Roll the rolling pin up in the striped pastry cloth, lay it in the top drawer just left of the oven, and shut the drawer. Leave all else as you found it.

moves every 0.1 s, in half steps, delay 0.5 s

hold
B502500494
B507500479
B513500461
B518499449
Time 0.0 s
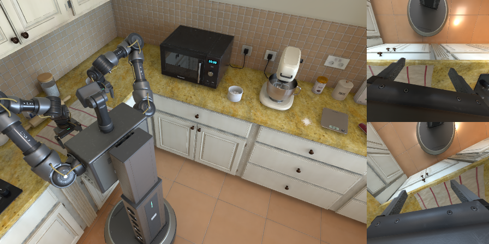C546 R389738513500600500441500419110e433666558 L354758455500600500441500419110e324651411

R501502507 B519499446
L500500504 B516499453
B511500469
hold
R497498492 L500498491
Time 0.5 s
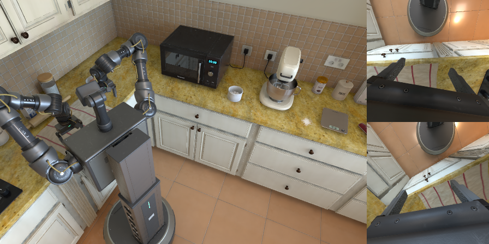C546 R394738519499600500433500426110e443666560 L353758465500600500433500426110e319651424

R496498494
hold
hold
hold
hold
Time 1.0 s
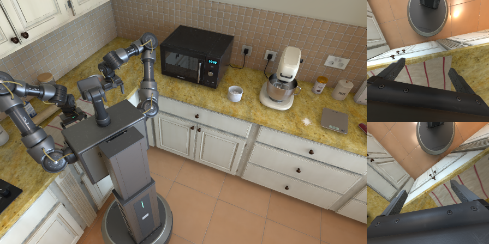C546 R400738526499600500426499433110e453666561 L354758476500600500426500433110e316651439

hold
R496506500500504500460 L491500505502494501468
R489514506500510500460e495498498 L483502514502488501500
R479526513500520500460e487494494 L468506528504478500500
R470536518500528500460e478496495 L457508538508470501500
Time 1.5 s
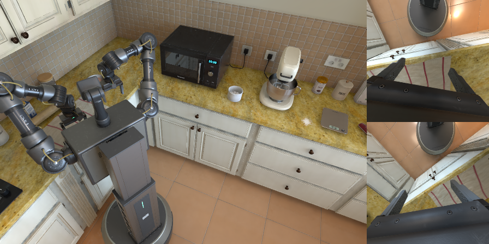C546 R400738526499600500426500433110e452666561 L354758475500600500426500433110e316651438

R463544521500534500473e470502500 L448508543510464502500
R458548521500536500500e461514505 L445508546510462502500
R458550521500536500500e456524511 L445506546511462500500
R460552522500538500500 L447506547511462500500
R459550524502538501500 L447508547510460502500
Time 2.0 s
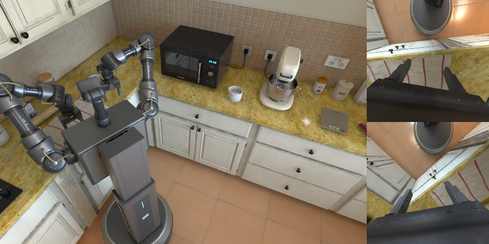C546 R397742527500600500420500440076e451666560 L349758479499600503434502424078e314652438

R459550524502538501500 L448508545510460502500
R460550522499538502500 L448506545510462502500
R460552522499538502500 L445506546510462502500e492514514
R460550522502536501500 L445508546510462502500e495514515
R460550522502536501500 L445508546510462502500
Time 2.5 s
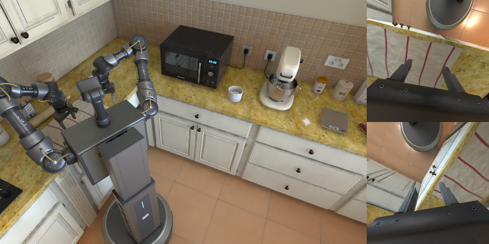C546 R386755533500600500405500470056e440670562 L335760491496599511464509407078e308656439

R460550522500538500500 L446508544510462502500
R460550522500538500500 L448506545510462502500
R461550520500536500500 L448506545510462502500
R463550519501532503500 L446506544510462502500
R474548515502524501500 L446508544510462502500e485532524
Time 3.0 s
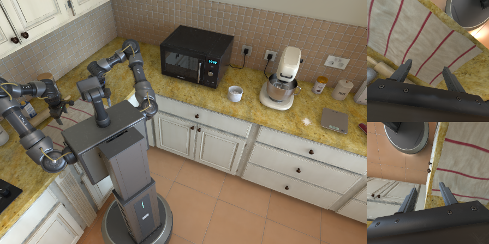C546 R375768539500600500400500504056e428680566 L321762503490598517498516401078e305661442

R483542510500516500500 L446508544510462502500e482538525
R489530504 L446506544510462502500
R497518501 L445506541510462502500
R503508499 L447506542510462502500
L447506542510462502500
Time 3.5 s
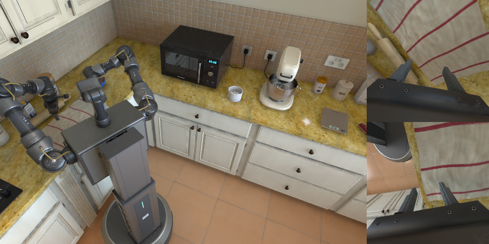C546 R365782544500600500407500536056e419691567 L306764515482596520532525409078e303667448

L448506545510462502500e501540533
L447508542510462502500e500546535
L447512540510464502500
L448516538510468502500
L458530532507476503500
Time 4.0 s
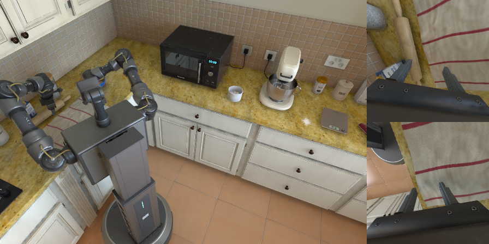C546 R364788545500600500408501540056e415696568 L292766527474594520561532428078e301675455

L465542524504486502500e496556529
L477542514e490548518
L484532506
L495516502
L500504500
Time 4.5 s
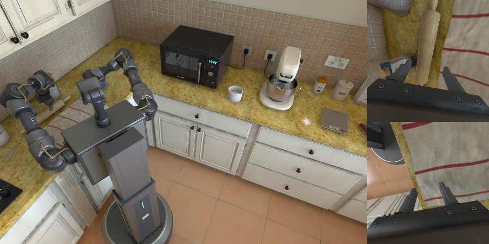C546 R364788545500600500408500540056e416696568 L277770538466592518581539455078e303689466

hold
hold
hold
L495510502
L491522505
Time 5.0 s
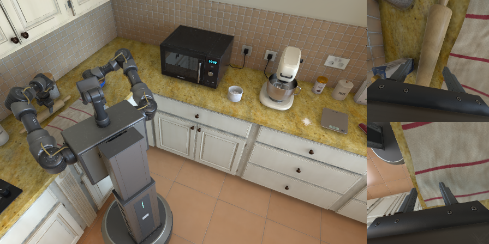C546 R364788545500600500408501540056e416696568 L274778540466592518581539457078e302696469

L487536510
L484546512
L483548510
L483542508
L489526506
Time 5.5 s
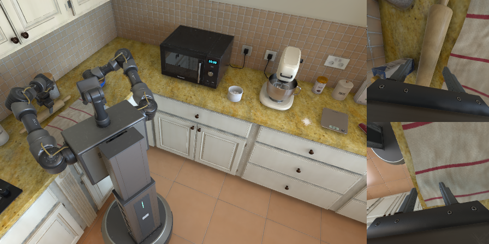C546 R364788545500600500408500540056e416696568 L273779540465592518581539457078e302696469

L495516502
hold
R500500500 L500502500
L500500500
hold
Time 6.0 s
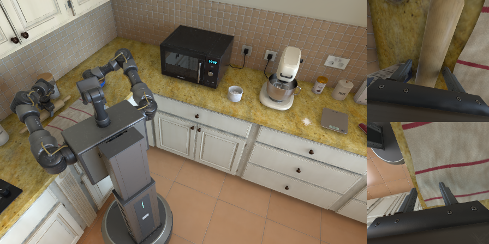C546 R364788545500600500408500540056e416696568 L269790543466592518581539457078e302705473

hold
L500500500500498500460
L500500500500498500460
L500500500500500500460
L500498500500500500460
L498498499500500500460
L498498499502500501490
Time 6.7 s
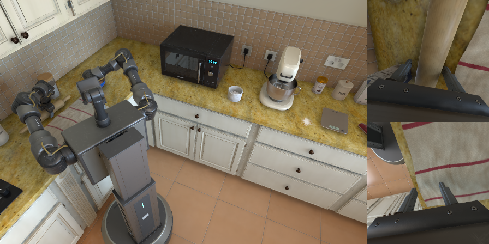C546 R364788545500600500408500540056e416696568 L269791543465592518581539457078e302707473

L503494499502500501490
L508488497500500500490
L518474495
L533462490499500497500
L555454485496498494500
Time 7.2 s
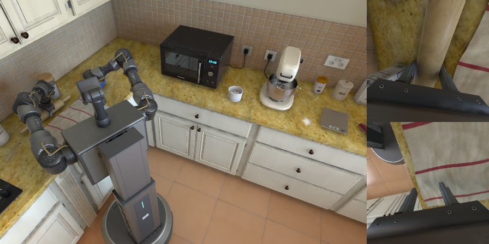C546 R364788545500600500408501540056e416696568 L269791544466592518582539457055e302707473

L573462478494498489500
L588472473492496483500
L597482468491496481500
L601490468489496480500
L603500469491496481500
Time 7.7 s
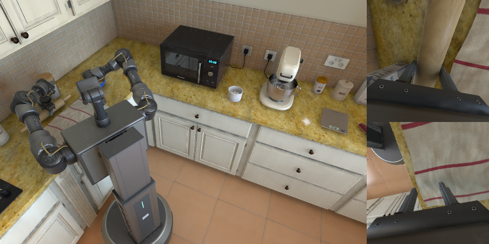C546 R363788545501600500408501540056e416696568 L272787542466592518582538457055e302703472

L602506471493496482500
L601510470492496483500
L589516471491498485500
L573524478494498489500
L550530485497498492500
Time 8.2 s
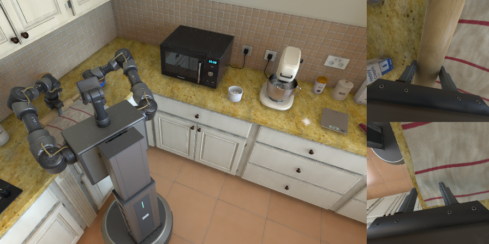C546 R364788545500600500408501540056e416696568 L294782535479597510588523458055e303696470

L527528492
L513522495
L505512498
hold
L501498498
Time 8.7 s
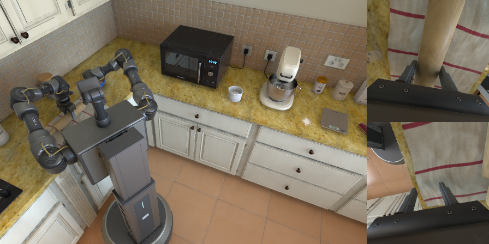C546 R364788545500600500408501540056e416696568 L318786528492600503591509460055e304698471

hold
hold
L500500500500500500519
hold
hold
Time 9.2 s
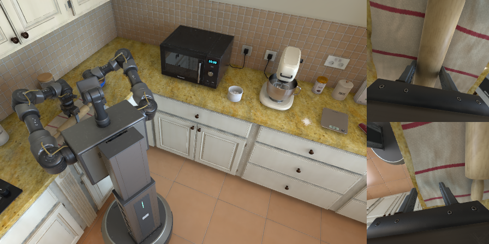C546 R364788545500600500408501540056e416696568 L322791527494600503591507460055e303702472

hold
hold
L500498500
L501494498
L501482498
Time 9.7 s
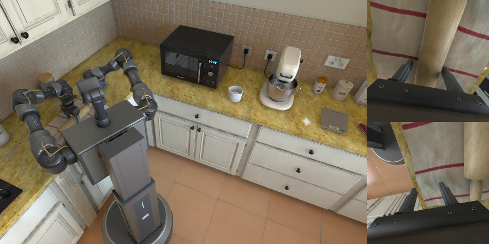C546 R364788545500600500408500540056e416696568 L322791527494600503591507460074e303702472

L501468498e510464493
L504450491e511444485
L508442477499500497500e502444477
L517452451498500495500
L523472427496500494500
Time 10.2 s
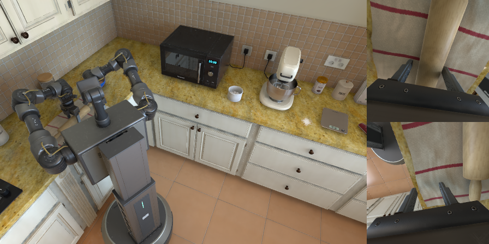C546 R364788545500600500408501540056e416696568 L322790527494600503591507460074e303701472

L529494410496500494500
L531506404497500492500
L534520403
L531530409
L530534411
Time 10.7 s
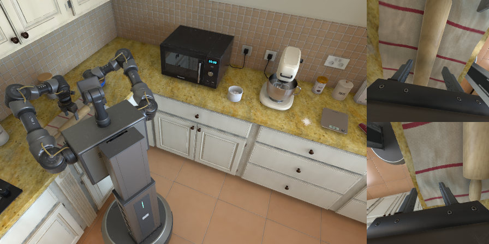C546 R364788545500600500408500540056e416696568 L324779520496600502592505460074e303690467

L527532418
L520524439498500499500
L512516462e495504496
L506508481
hold
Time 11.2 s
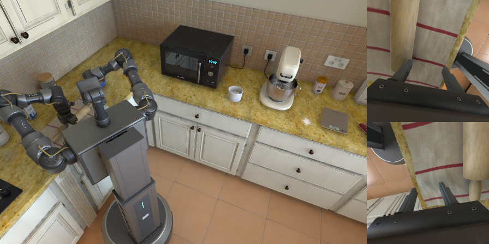C546 R364788545500600500408500540056e416696568 L332783496499600501592501460074e292691457

hold
hold
R500506500 L500508500500500500482
R499514502 L500514500
R499524502 L499524502
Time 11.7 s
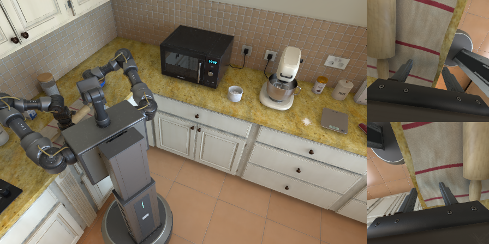C546 R364788545500600500408500540056e416696568 L336788484499600500592501460074e289693454

R497530503 L497530503
R497532501 L497530501
R499526502e495514502 L498526499
R500518500e496506500 L500518500
R500512500 L502510501
L502504501
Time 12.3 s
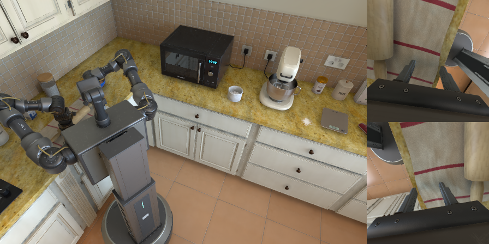C546 R364791546500600500408501540056e414699568 L336791484499600500592501460056e289697456

hold
hold
R501504498500500500490 L500502500500500500490
R501504498500500500490 L500502500500500500490
R500504500500500500490 L500502500500500500490
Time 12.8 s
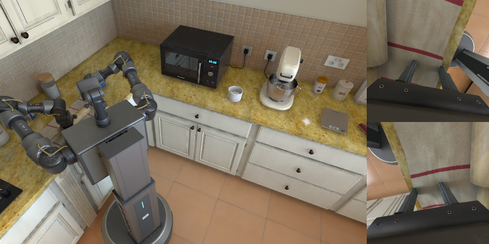C546 R363796546500600500408500540056e413701569 L335796484500600500592500460056e288700457

R500504500500500500490 L498502499500500500490
R500504500500500500490 L498502499500500500490
R500504500500500500490 L498502499500500500490
R500504500500500500490 L500502500500500500490
R500504500500500500490 L500502500500500500490
R500504500500500500490 L500502500499500502490
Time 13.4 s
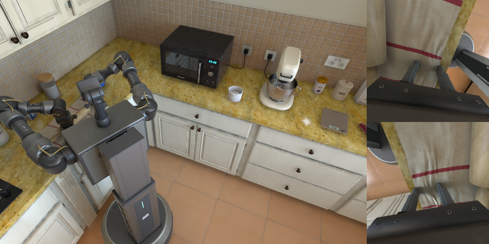C546 R363796546500600500408500540041e413701569 L336796484500600500592500460046e288701457

R502504501500500500490 L499502502499500502490
R502504501500500500491 L497502501500500500490
R502504501500500500494 L498502499500500500490
L500502500500500500492
R502504501500500500495 L500502500500500500492
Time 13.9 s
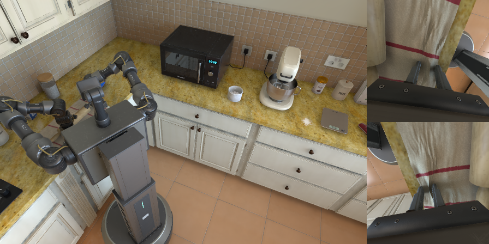C546 R363796546500600500408500540021e413701569 L335796484500600500592500460030e288701457

hold
L500502500500500500495
hold
hold
hold
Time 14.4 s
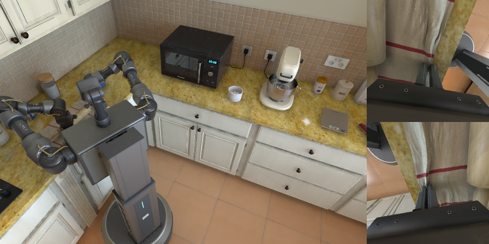C546 R363796546500600500408500540002e414701569 L335796484500600500592500460006e288701457

hold
R502498501499502497500 L498496499500502500500
R499488502499504497500 L497486501500504500500
R492468503500504500500 L491466505500504500500
R484448506500504500500 L483446508500504500500
R473436512 L471434511
R462432516 L460430515
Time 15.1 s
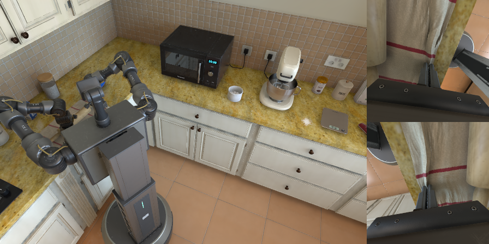C546 R363796546499600500408499540002e414701569 L335796484500600500592500460002e288701457

R451438522 L448436525e497454462
R442452527 L439450530e497464466
R436470531 L431468533e500476476
R432486531502500501500 L428486534e503478484
R434504530 L431506533e502492496
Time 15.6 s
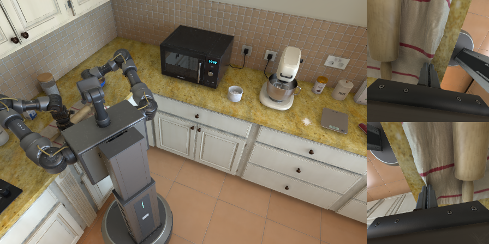C546 R360787548500600500410500543002e413696567 L332786486500600500590500457002e287693452

R442518527 L438520527
R459524519 L456528520
R475524513 L472528514
R488516508 L489522506
R497508503 L497512501
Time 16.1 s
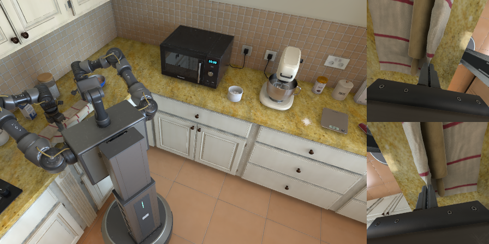C546 R345776555501600500410501543002e404690558 L316775494501600500590499457002e286685444

R500502500 L500506500
hold
hold
hold
R499500502500500500534 L500500500500500500534
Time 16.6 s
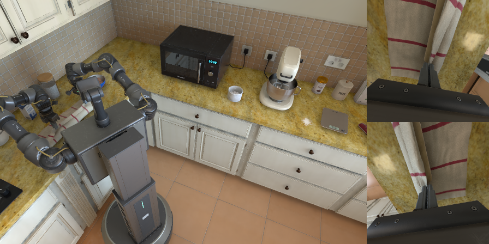C546 R335781559501600500410500543002e395695553 L305781499500600500590500457002e285689445

R497500503 L497500503
R487500505 L489500506
R479500508 L481500509
R473496512 L473496512
R473490512 L473490512499500502500
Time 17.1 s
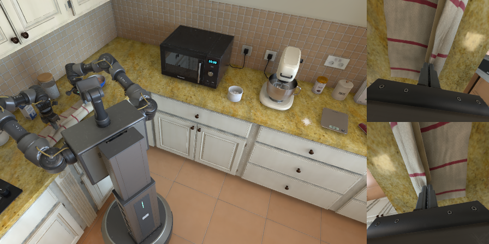C546 R335781559500600500410500543002e394696553 L305781499500600500590500457002e285689445

R492482499502500505500 L493478506502500505500
R516478483506500511500 L521472496506500511500
R539486465511500520500 L552482490510500522500
R552498451513500530500 L575498489513502530500
R556508446513500534500 L579510489514502532500
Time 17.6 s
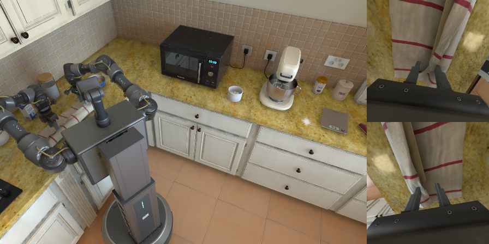C546 R331781561500600500410500543036e390697550 L301781501500600500590500457036e285690445

R553514449512500532500 L573514488513500530500e565480566
R541528457510500522500 L558526488510500522500e561490564
R530538467505500513500 L540538489507500514500e550500555
R517538481 L521538492e534504537
R510532493 L509530495e521504522
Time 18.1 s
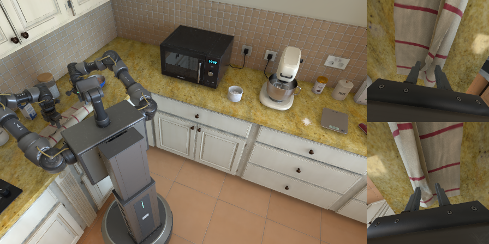C546 R337778554484598509411481542036e408693562 L311778500483598508588519457036e292683451

R505518498e499518506 L503516499e509502510
R503506499 L503506499
hold
hold
hold
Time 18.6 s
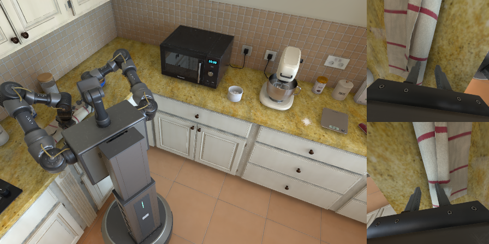C546 R345785546469594515415466541036e413696567 L322785497469594515584535459036e303682462

hold
hold
hold
R483494508 L483494508
R468488514 L467488516
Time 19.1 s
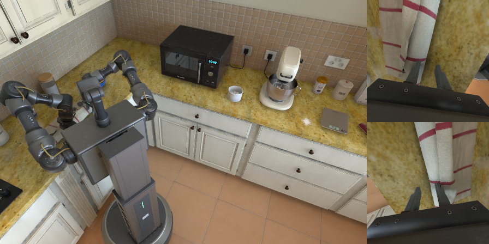C546 R346787546469594515415466541036e413699568 L323787497469594515585534459036e304683464

R459486519 L457488518
R457488518 L457490518
R457492518 L459492519
R459494519 L459494519
R460498522 L459498519
R459500519 L458500521
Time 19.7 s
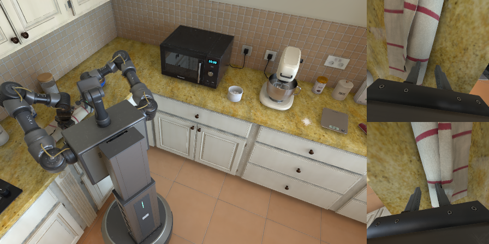C546 R340785548470594514415466541036e411698566 L317785500469594515585534459036e301682460

R459498519 L459496519
R459492519 L461492520
R461486520 L461486520
R461484518 L461486518
R461486518 L460488517e497496492
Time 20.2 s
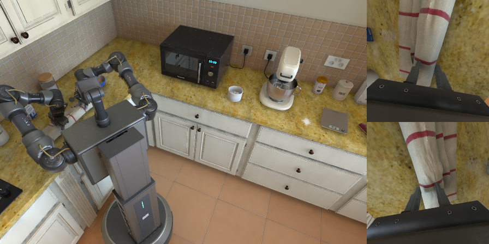C546 R331784553470594514415466541036e406699564 L307784504469594515585534459036e296684457

R460490517 L459490519
R459494519 L458494521
R456496520502500501500 L458496521
R456498520 L457500518
R461502518 L461504518
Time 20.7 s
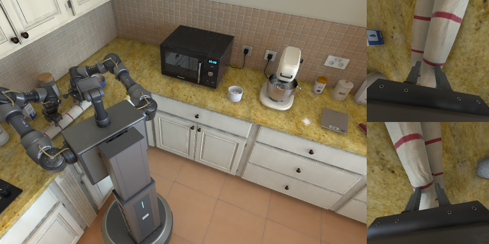C546 R320781558470594514415467541036e400700559 L297781509469594515585534459036e293684454

R483496510 L481496509
R511488496 L511486496
R544492480 L546490479
R571502468 L573504469
R576516466 L576518466
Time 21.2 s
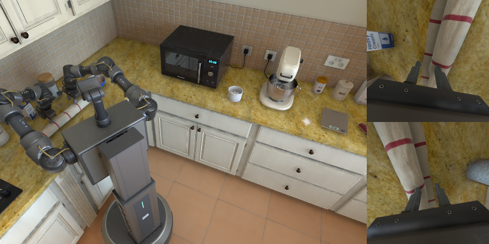C546 R309779563470594515415466540036e391701552 L286779514469594515585534459036e292685453

R563528471 L563528471
R541538481 L540536478e509512519
R519536491 L519536491e505514518
R492518503 L492518503
R470498513 L469496515
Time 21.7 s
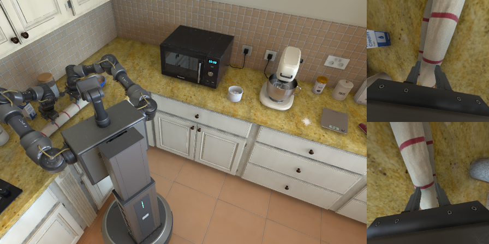C546 R318779559469594515415466540036e396699556 L295779510469594515585535459036e293684452

R459490519 L457490518
R454492519 L454492519
R456494520 L456494520
R459494519 L458494521
R459498519 L459498519
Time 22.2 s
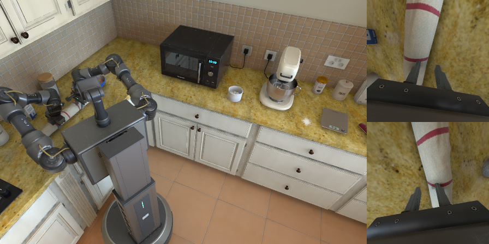C546 R323785556469594515415466540036e401702561 L300785508469594515585535459036e294686456

R459500519501500503500 L459500519501500503500
R459494519504500511500 L459494519505500509500
R461488518507500518500 L463486519510500517500
R463482519510500522500 L466480518510500522500e499506502
R463482519510500522500 L463482519510500522500e498510504
